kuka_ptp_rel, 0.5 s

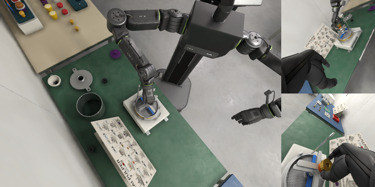R joints 109 65 -119 123 69 -45 37, 477 -201 982, -2 -1 -100, 86 50 -3, 16, tips 10 19 104, 13 59 105, 6 37 56, -8 34 51, -17 33 46. L joints 83 71 -66 112 106 -72 -19, 464 239 1102, 0 0 -100, -50 87 0, 22, tips 12 -15 104, 12 -63 105, 5 -36 62, -8 -34 55, -18 -33 50. Torso joints 734. Base. Camera 789 -224 1844, -36 -4 -93, -29 95 7

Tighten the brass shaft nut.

R: PTP_REL {A1 2.59, A2 -13.07, A3 -2.87, A4 2.13, A5 -6.04, A6 -26.64, A7 50.58}
R: GRIP(1.4)
R: SET_middle({middle_x 0.0, middle_y 1.1, middle_z -3.3})
R: SET_ring({ring_x 0.2, ring_y 0.3, ring_z -2.7})
R: SET_little({little_x -0.6, little_y 1.1, little_z -2.1})
L: PTP_REL {A1 0.17, A2 -0.06, A3 0.08, A4 -0.03, A5 0.08, A6 -0.20, A7 0.11}
L: GRIP(22.4)
SET_torso({t1 -1.4})
